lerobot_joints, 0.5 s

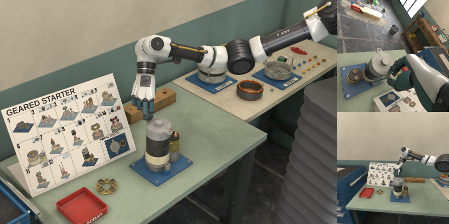R joints 45 31 58 58 -94 -68, 554 -407 207, 0 0 -100, 53 85 0, 10, tips 16 35 124, 24 58 126, 6 62 125, -10 42 56, -22 42 51. Torso joints 449. Base. Camera 1203 754 1107, -44 -70 -56, -86 50 5
{"j1.pos": 44.8, "j2.pos": 31.1, "j3.pos": 58.2, "j4.pos": 57.9, "j5.pos": -93.8, "j6.pos": -68.5, "grip.pos": 10, "thumb_x.pos": 16.0, "thumb_y.pos": 35.2, "thumb_z.pos": 123.9, "index_x.pos": 24.2, "index_y.pos": 57.9, "index_z.pos": 125.7, "middle_x.pos": 6.4, "middle_y.pos": 61.9, "middle_z.pos": 124.6, "ring_x.pos": -9.8, "ring_y.pos": 41.6, "ring_z.pos": 56.0, "little_x.pos": -21.9, "little_y.pos": 42.2, "little_z.pos": 50.9, "t1.pos": 448.8, "forward.pos": 0.0, "left.pos": 0.0, "turn_left.pos": 0.0}

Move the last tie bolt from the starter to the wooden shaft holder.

{"j1.pos": 27.3, "j2.pos": 31.3, "j3.pos": 84.6, "j4.pos": 41.2, "j5.pos": -77.4, "j6.pos": -17.4, "grip.pos": 13, "thumb_x.pos": 16.0, "thumb_y.pos": 33.7, "thumb_z.pos": 123.9, "index_x.pos": 24.1, "index_y.pos": 62.0, "index_z.pos": 125.7, "middle_x.pos": 6.4, "middle_y.pos": 60.2, "middle_z.pos": 124.6, "ring_x.pos": -9.8, "ring_y.pos": 40.6, "ring_z.pos": 58.0, "little_x.pos": -21.9, "little_y.pos": 40.7, "little_z.pos": 53.4, "t1.pos": 448.9, "forward.pos": -0.2, "left.pos": 0.1, "turn_left.pos": 0.0}
